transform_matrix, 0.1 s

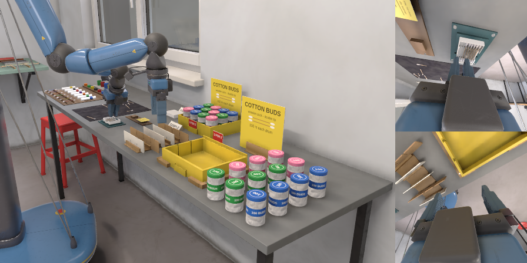R 483 -416 162, 0 0 -100, 0 -100 0, 94. L 365 79 43, -15 39 -91, -94 -34 0, 13. Base. Camera 275 -1599 511, 26 91 -32, 96 -28 -1
right matrix: 1.000 0.000 0.000 0.483 0.000 -1.000 0.000 -0.416 0.000 0.000 -1.000 0.162; gripper: 0.094
left matrix: 0.309 -0.940 -0.148 0.365 -0.853 -0.342 0.394 0.079 -0.421 0.005 -0.907 0.043; gripper: 0.013
base: 0.000 0.000 0.000

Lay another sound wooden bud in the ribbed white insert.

left matrix: 0.300 -0.943 -0.145 0.371 -0.856 -0.333 0.395 0.111 -0.421 0.005 -0.907 0.045
